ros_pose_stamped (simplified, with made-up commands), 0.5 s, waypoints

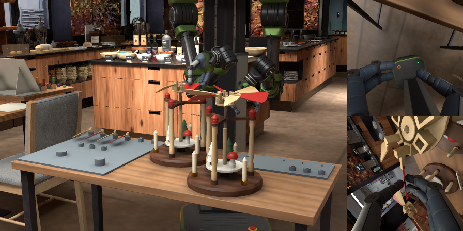R 713 -204 299, 66 -45 -60, -30 58 -76, 2, tips 0 -11 145, 12 8 147, -12 8 146. L 382 40 109, 14 -9 -99, -29 -96 4, 40, tips 0 29 129, 12 -28 131, -12 -28 130. Base. Camera 2404 -277 539, -98 0 -21, 0 100 -1
right_pose: {position: {x: 0.7132, y: -0.2044, z: 0.2993}, orientation: {x: -0.288, y: 0.847, z: -0.359, w: 0.267}}
right_gripper: {position: 0.0018}
right_thumb: {thumb_x: 0.0000, thumb_y: -0.0109, thumb_z: 0.1450}
right_index: {index_x: 0.0115, index_y: 0.0078, index_z: 0.1466}
right_middle: {middle_x: -0.0115, middle_y: 0.0083, middle_z: 0.1462}
left_pose: {position: {x: 0.3824, y: 0.0398, z: 0.1091}, orientation: {x: 0.986, y: -0.146, z: 0.074, w: 0.034}}
left_gripper: {position: 0.0398}
left_thumb: {thumb_x: 0.0000, thumb_y: 0.0291, thumb_z: 0.1293}
left_index: {index_x: 0.0115, index_y: -0.0276, index_z: 0.1307}
left_middle: {middle_x: -0.0115, middle_y: -0.0279, middle_z: 0.1305}
base: {forward: 0.0000, left: 0.0000, turn_left: 0.000}

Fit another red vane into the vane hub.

right_pose: {position: {x: 0.6749, y: -0.1932, z: 0.3232}, orientation: {x: -0.289, y: 0.847, z: -0.359, w: 0.267}}
right_gripper: {position: 0.0143}
right_thumb: {thumb_x: 0.0000, thumb_y: -0.0160, thumb_z: 0.1450}
right_index: {index_x: 0.0115, index_y: 0.0158, index_z: 0.1466}
right_middle: {middle_x: -0.0115, middle_y: 0.0153, middle_z: 0.1462}
left_pose: {position: {x: 0.3822, y: 0.0396, z: 0.1092}, orientation: {x: 0.986, y: -0.147, z: 0.073, w: 0.033}}
left_gripper: {position: 0.0400}
left_thumb: {thumb_x: 0.0000, thumb_y: 0.0287, thumb_z: 0.1292}
left_index: {index_x: 0.0115, index_y: -0.0276, index_z: 0.1306}
left_middle: {middle_x: -0.0115, middle_y: -0.0280, middle_z: 0.1304}
base: {forward: 0.0002, left: 0.0000, turn_left: 0.000}
